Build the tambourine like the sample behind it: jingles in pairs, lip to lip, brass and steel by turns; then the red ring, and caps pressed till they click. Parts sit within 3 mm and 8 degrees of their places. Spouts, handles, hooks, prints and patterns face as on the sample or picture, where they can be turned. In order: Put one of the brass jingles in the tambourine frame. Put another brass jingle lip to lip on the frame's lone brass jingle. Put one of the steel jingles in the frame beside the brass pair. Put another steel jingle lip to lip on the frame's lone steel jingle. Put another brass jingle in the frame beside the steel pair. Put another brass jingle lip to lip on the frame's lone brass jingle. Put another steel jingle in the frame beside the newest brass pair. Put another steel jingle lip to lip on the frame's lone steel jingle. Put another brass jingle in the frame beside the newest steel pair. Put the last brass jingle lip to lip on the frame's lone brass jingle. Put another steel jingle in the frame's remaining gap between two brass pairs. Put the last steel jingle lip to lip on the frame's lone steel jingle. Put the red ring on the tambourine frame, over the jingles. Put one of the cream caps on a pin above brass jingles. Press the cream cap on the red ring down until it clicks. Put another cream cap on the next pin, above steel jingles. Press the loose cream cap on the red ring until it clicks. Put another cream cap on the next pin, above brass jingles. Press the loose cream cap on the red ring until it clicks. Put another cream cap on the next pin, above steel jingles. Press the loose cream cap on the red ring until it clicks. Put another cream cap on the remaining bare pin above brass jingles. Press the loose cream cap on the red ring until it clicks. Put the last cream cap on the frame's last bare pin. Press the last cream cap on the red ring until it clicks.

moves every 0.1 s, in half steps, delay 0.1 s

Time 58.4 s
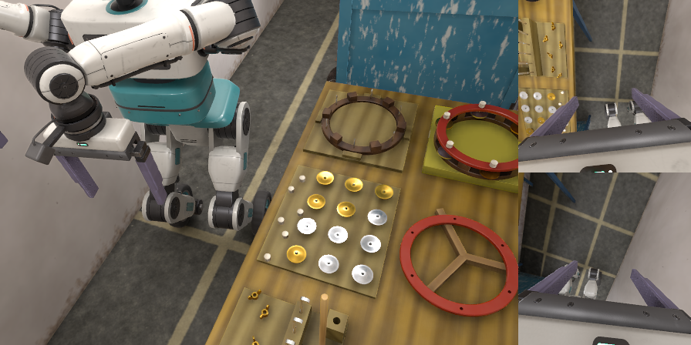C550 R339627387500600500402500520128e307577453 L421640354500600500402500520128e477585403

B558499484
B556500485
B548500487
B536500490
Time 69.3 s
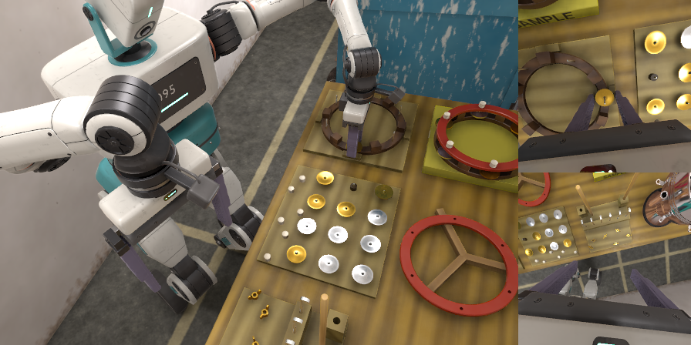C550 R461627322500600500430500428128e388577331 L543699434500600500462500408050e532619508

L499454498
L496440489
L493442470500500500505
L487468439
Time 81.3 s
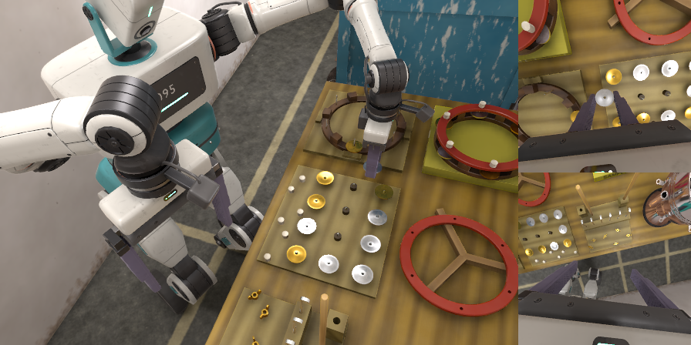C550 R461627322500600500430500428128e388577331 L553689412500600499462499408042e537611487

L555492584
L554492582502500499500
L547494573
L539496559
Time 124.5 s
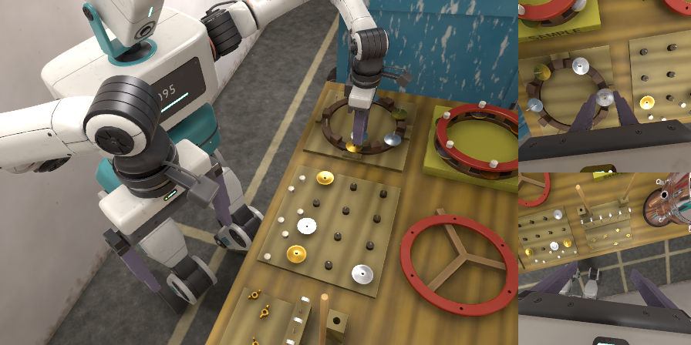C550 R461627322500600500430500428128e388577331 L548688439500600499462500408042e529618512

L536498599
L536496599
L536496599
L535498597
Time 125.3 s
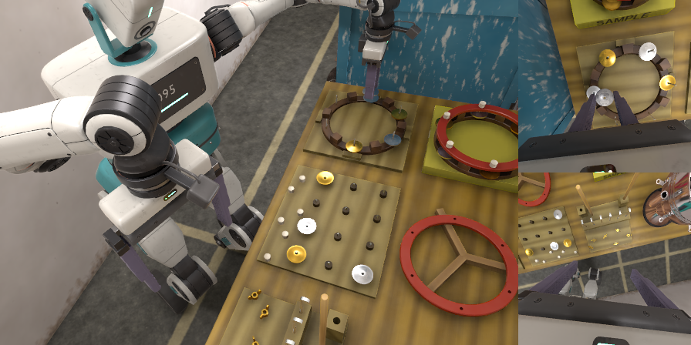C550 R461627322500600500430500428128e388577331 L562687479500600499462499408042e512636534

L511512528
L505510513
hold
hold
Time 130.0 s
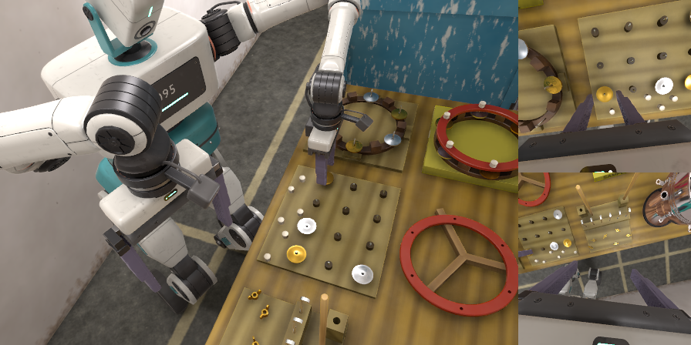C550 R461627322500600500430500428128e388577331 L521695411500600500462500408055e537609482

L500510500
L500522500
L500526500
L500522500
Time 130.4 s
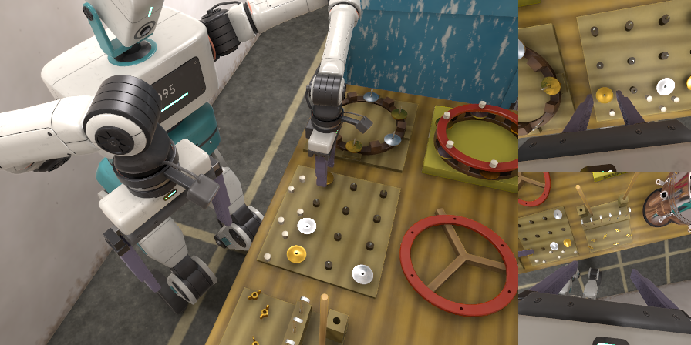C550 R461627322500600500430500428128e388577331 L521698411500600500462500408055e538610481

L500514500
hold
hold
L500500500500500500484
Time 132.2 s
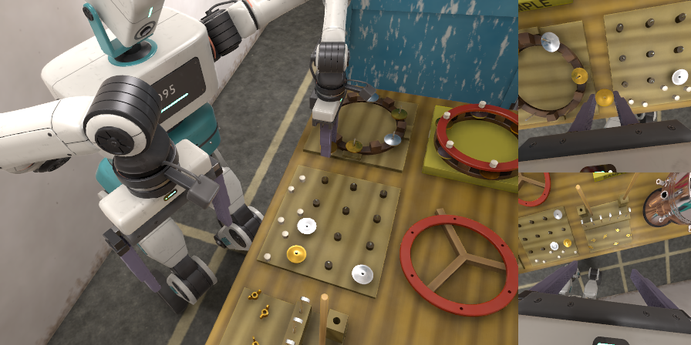C550 R461627322500600500430500428128e388577331 L526688432500600499462499408042e530616510

L524496603
L524496603
L524496603
L524496603
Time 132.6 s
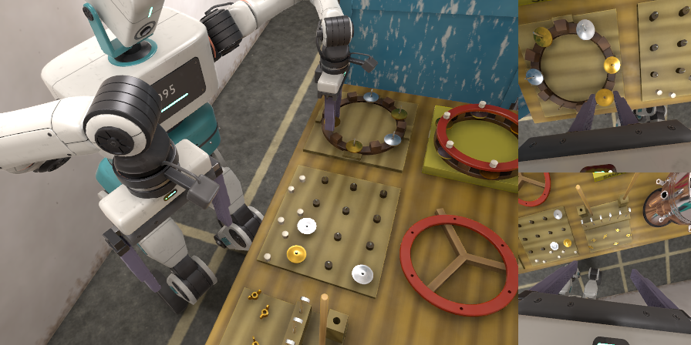C550 R461627322500600500430500428128e388577331 L531687454500600498462498408042e517632530

L525496600
L521496589
L518498575e450520530
L514506551e464504522
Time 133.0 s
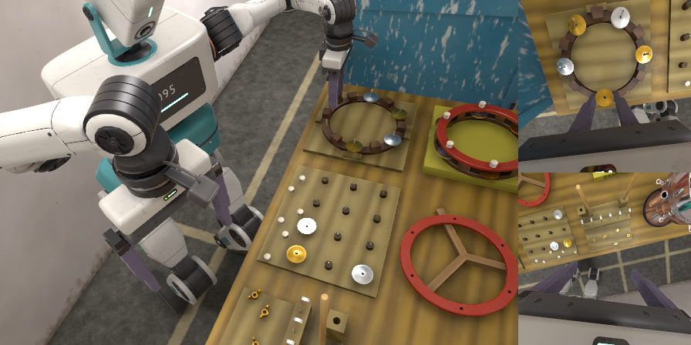C550 R461627322500600500430500428128e388577331 L536687474500600498462498408042e503642540

L508512532e476494515
L503510514e491494505
Le498500501
L502500499502500499500
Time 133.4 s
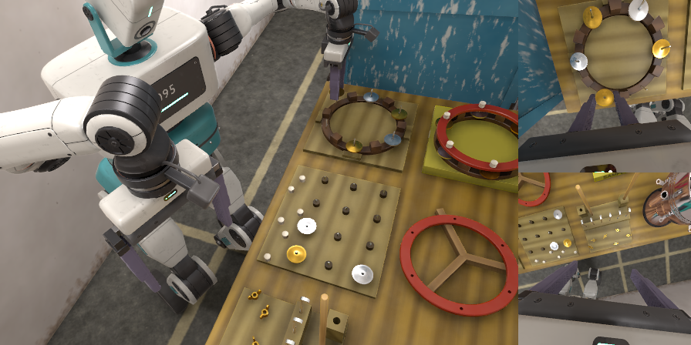C550 R461627322500600500430500428128e388577331 L537689480500600499462499408042e499642542

hold
hold
L500504500
L500508500
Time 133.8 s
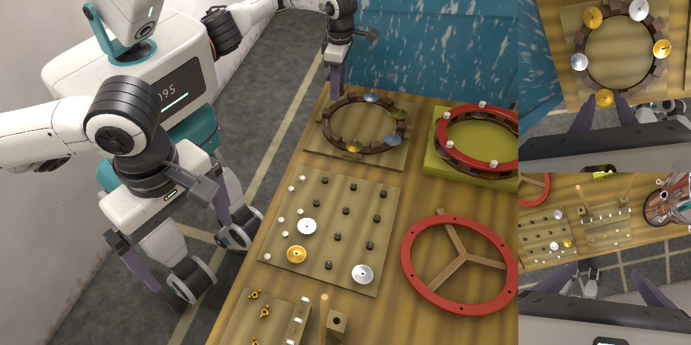C550 R461627322500600500430500428128e388577331 L537689479500600500462500408042e500641541

L500512500e496488505
L500518500e494488506
L500528500e492492507
L500534500e493498504
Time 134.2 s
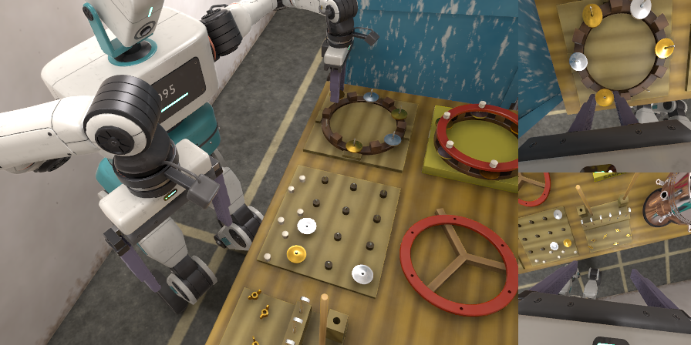C550 R461627322500600500430500428128e388577331 L537692479500600500462500408042e499639542

L500534500
L500528500
L500518500
hold
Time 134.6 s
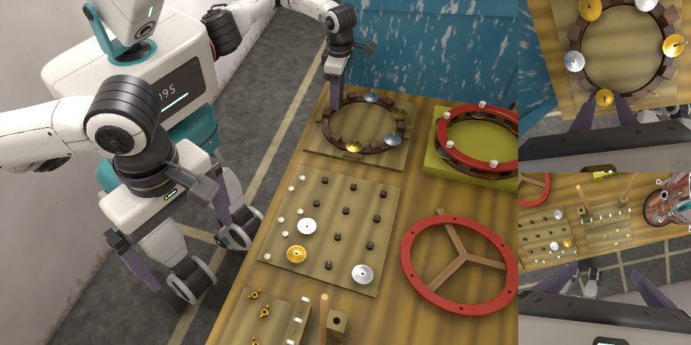C550 R461627322500600500430500428128e388577331 L537699480500600500462500408042e498639543

hold
hold
L500500500500500500508
hold
hold
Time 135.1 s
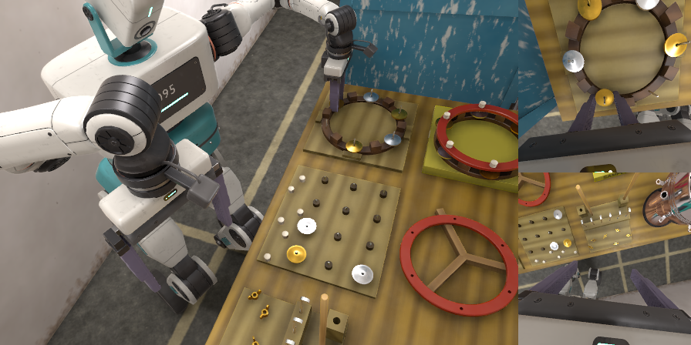C550 R461627322500600500430500428128e388577331 L537699479500600500462500408051e498639543

hold
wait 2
L500478500
L499456498
L497440490
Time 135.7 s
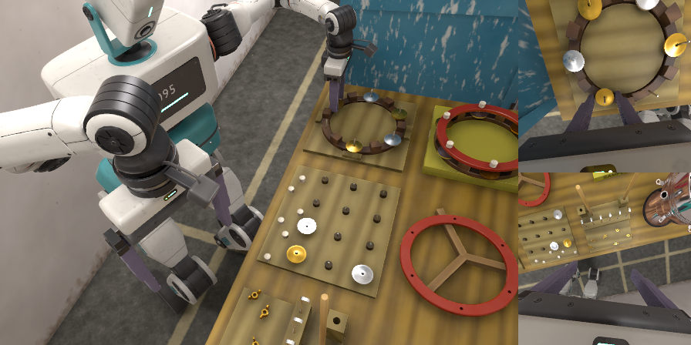C550 R461627322500600500430500428128e388577331 L537696479500600500462500408050e498639543

L493438474
L484462445
L474490419
L470504404
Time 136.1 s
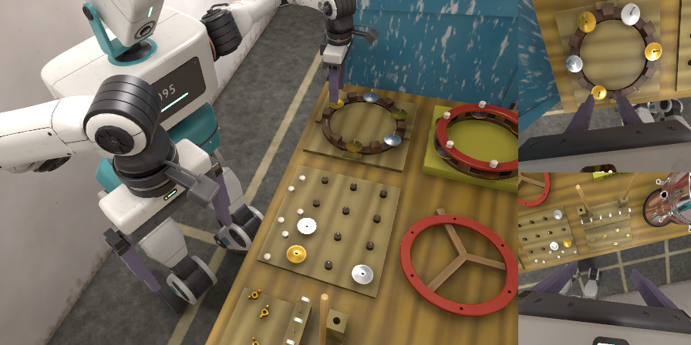C550 R461627322500600500430500428128e388577331 L535686471501600500462500408050e508634537

L469506401498500501505
L468508399
L469506398
L469506398e564454408
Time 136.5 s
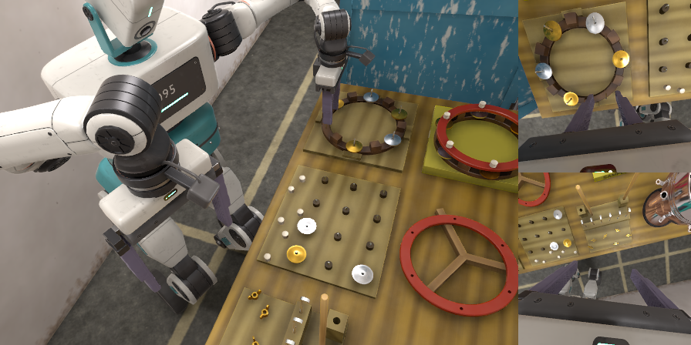C550 R461627322500600500430500428128e388577331 L528687449500600500462501408055e524626521

L469506398
L470504400
L469506401
L469506398
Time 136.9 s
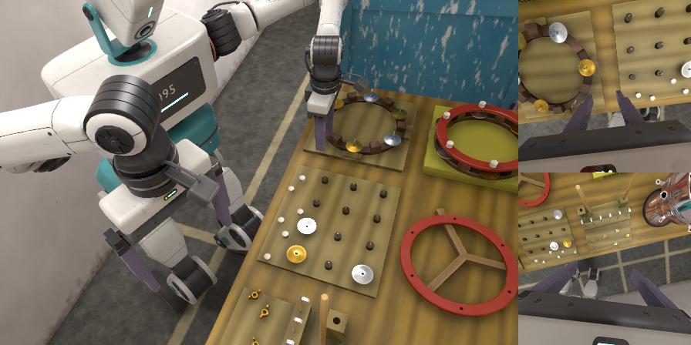C550 R461627322500600500430500428128e388577331 L521689428500600501462501408055e535617498

L469506398
L469506398e511478391
L470506400
L472504399
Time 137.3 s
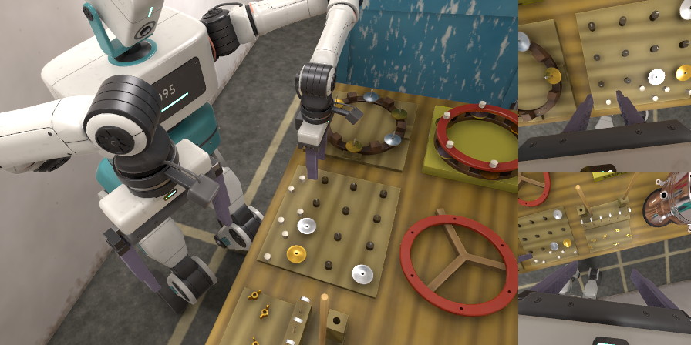C550 R461627322500600500430500428128e388577331 L514690406500600500462500408055e538613473

L470504400
L470504400
L470506400
L470506400
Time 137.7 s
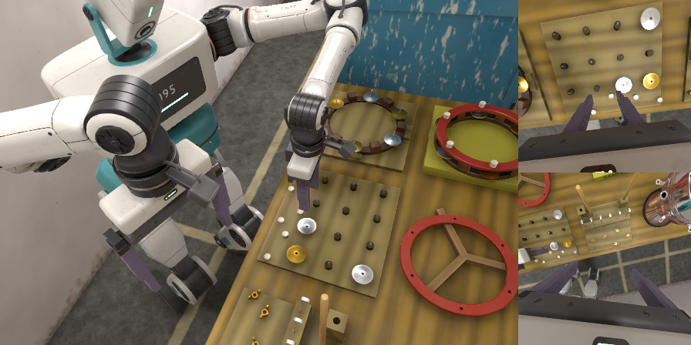C550 R461627322500600500430500428128e388577331 L508691384500600501462500408055e534613450

L471506402e460504406
L474506411e459500422
L479506425e462506434
L487514448
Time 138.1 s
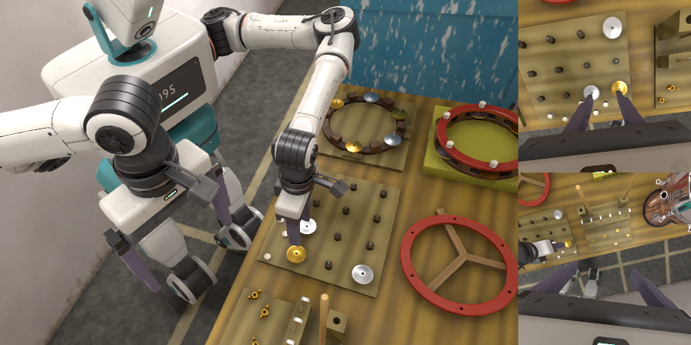C550 R461627322500600500430500428128e388577331 L501692364500600500462500408055e525614432

L494520472
L499516489
hold
hold
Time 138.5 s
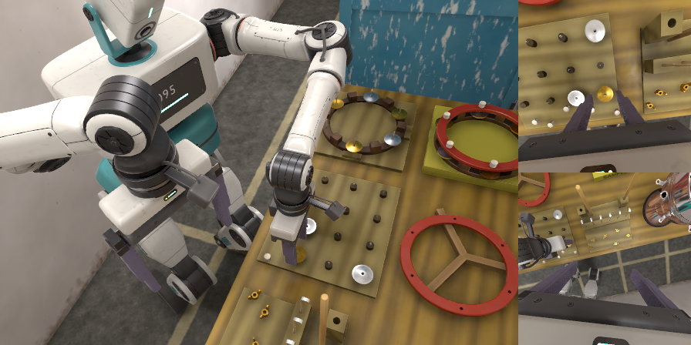C550 R461627322500600500430500428128e388577331 L500696358500600500462500408055e523616428

hold
L500510500
L500522500
L500528500
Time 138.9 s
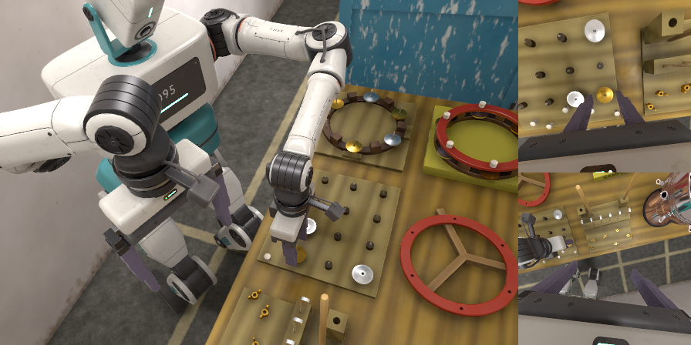C550 R461627322500600500430500428128e388577331 L500698358500600500462500408055e524618428

L500524500
hold
L500504500
L500500500500500500484
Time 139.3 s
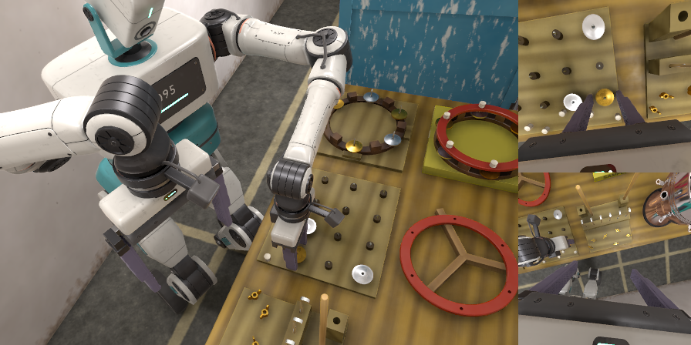C550 R461627322500600500430500428128e388577331 L500701358500600500462500408055e524619428

hold
hold
L500500500
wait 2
L500478500
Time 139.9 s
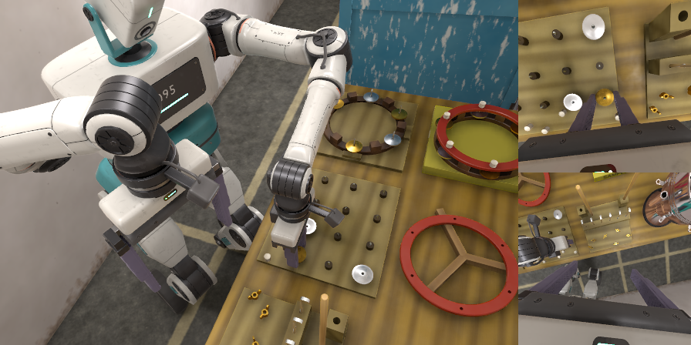C550 R461627322500600500430500428128e388577331 L500701358500600500462500408042e524619428

L502456504
L508452527
L515462553
L525476580
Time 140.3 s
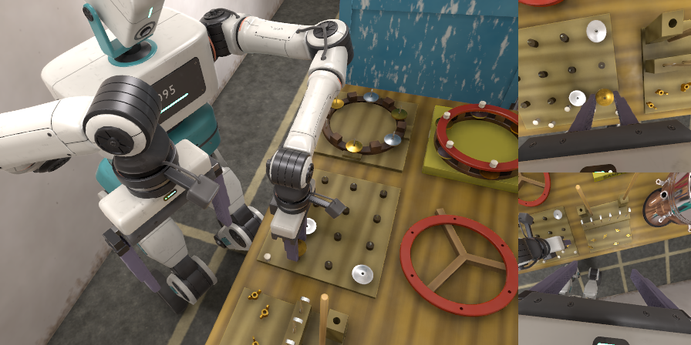C550 R461627322500600500430500428128e388577331 L501693362500600499462500408042e527614434

L530488597
L533496605
L534498607e533492603
L534496607e525494605
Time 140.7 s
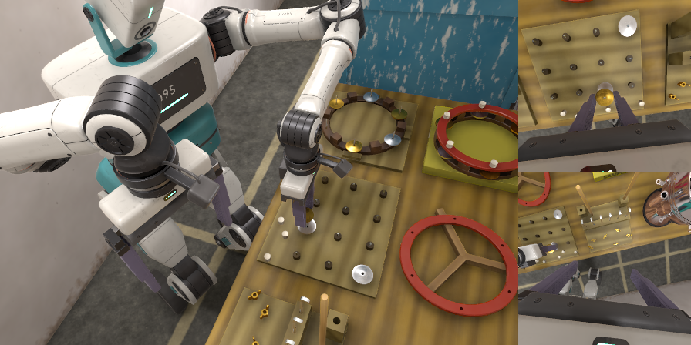C550 R461627322500600500430500428128e388577331 L507690383500600499462499408042e536612456

L534496607e517500607
L534498607
L534498607
L534496607
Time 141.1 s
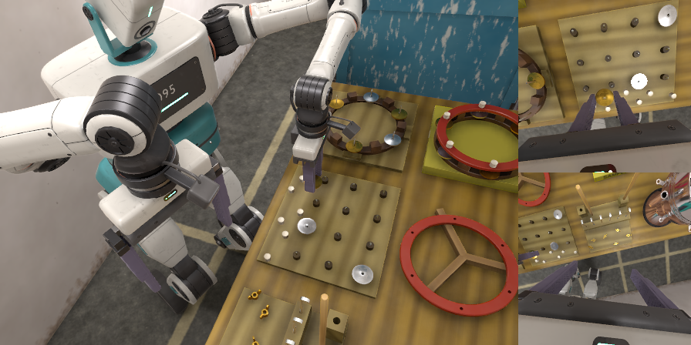C550 R461627322500600500430500428128e388577331 L515690406500600499462499408042e538614481

L534496607
L534496607
L534496607
L534496607
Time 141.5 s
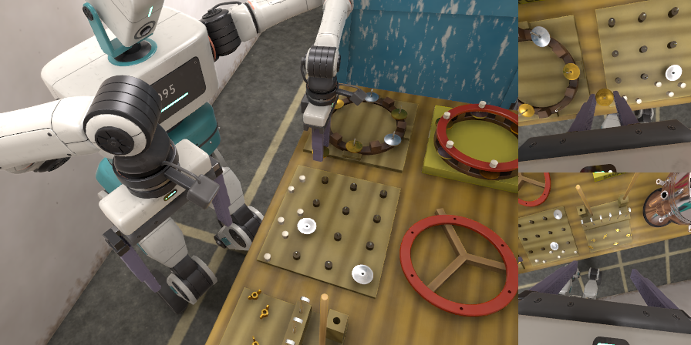C550 R461627322500600500430500428128e388577331 L522689429500600499462499408042e532620507

L534496607
L535496606
L535496606
L534496607e422548575
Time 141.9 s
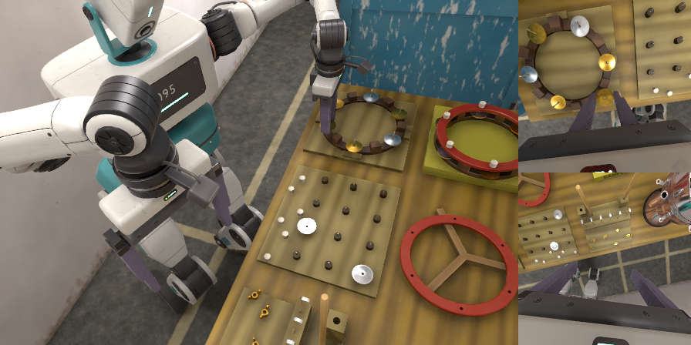C550 R461627322500600500430500428128e388577331 L529688452500600499462499408042e518629529

L533496605e424548562
L531496595e434542545
L526498581
L520506557
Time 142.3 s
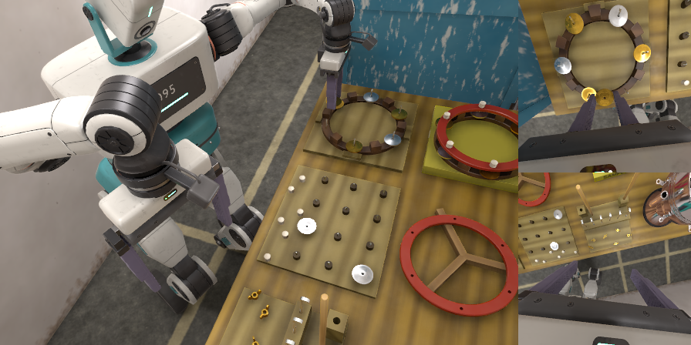C550 R461627322500600500430500428128e388577331 L535687473500600499462499408042e502639540

L512512534e479496512
L508508514e490488508
L502504504
hold
